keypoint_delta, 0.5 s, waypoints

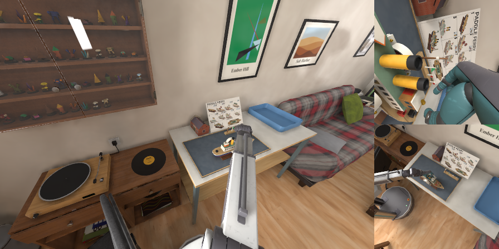R 436 640 754, 65 73 22, -34 2 94, 15, tips 15 23 122, 15 69 123, 6 36 87, -8 31 78, -19 32 71. Base. Camera 812, 0 58 81, 100 0 0

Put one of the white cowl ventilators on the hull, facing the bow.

R503500500499499507502499496t500504500i499499500m500500500r500500500l501500499 B500500500
